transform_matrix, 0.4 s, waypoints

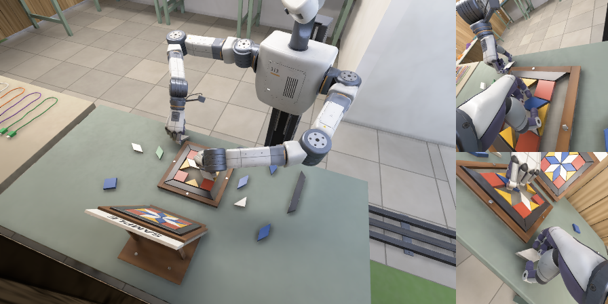R 480 -299 4, 0 -1 -100, 91 41 0, 18, tips 17 24 106, 17 70 108, 7 44 74, -10 40 66, -21 39 59. L 553 -89 16, 0 2 -100, 55 83 2, 15, tips 17 -26 107, 17 -66 108, 7 -45 62, -10 -43 56, -22 -42 51. Base. Camera 972 234 786, -54 -31 -78, -53 85 3
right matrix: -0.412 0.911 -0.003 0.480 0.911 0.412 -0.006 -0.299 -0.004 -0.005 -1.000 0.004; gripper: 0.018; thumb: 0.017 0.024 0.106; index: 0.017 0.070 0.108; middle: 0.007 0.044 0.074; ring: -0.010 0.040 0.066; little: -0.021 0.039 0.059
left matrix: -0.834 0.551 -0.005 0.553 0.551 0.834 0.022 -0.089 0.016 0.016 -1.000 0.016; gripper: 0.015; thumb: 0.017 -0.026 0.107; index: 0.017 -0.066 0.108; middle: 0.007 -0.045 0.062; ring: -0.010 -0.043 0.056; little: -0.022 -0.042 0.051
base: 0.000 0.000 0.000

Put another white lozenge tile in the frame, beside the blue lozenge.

right matrix: -0.412 0.911 -0.002 0.480 0.911 0.412 -0.006 -0.300 -0.004 -0.004 -1.000 0.004; gripper: 0.012; thumb: 0.017 0.027 0.106; index: 0.018 0.063 0.108
left matrix: -0.835 0.551 -0.005 0.553 0.551 0.834 0.022 -0.089 0.016 0.016 -1.000 0.016; gripper: 0.024; thumb: 0.016 -0.020 0.107; index: 0.016 -0.073 0.108; middle: 0.007 -0.044 0.067; ring: -0.010 -0.041 0.060; little: -0.021 -0.040 0.053
